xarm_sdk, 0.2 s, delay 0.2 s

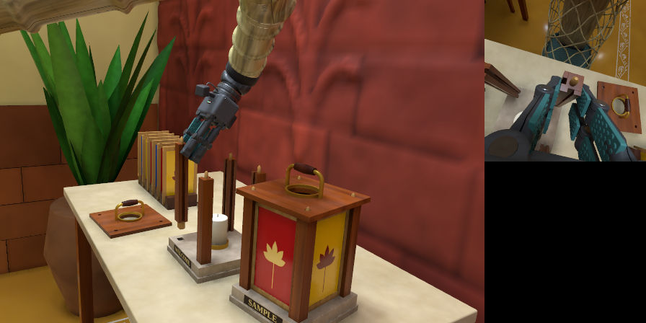R 617 -29 1014, -58 0 -81, 0 100 0, 23. Base. Camera 223 -915 1233, 50 83 -24, 86 -51 5
arm.set_servo_cartesian([616.8, -28.7, 1014.4, -179.8, -35.8, 179.7])
arm.set_gripper_position(177)
base.move(0.0, 0.0, 0.0)

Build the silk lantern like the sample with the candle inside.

arm.set_servo_cartesian([617.9, -28.5, 998.8, -180.4, -36.2, 180.0])
arm.set_gripper_position(0)
base.move(0.1, 0.0, 0.0)
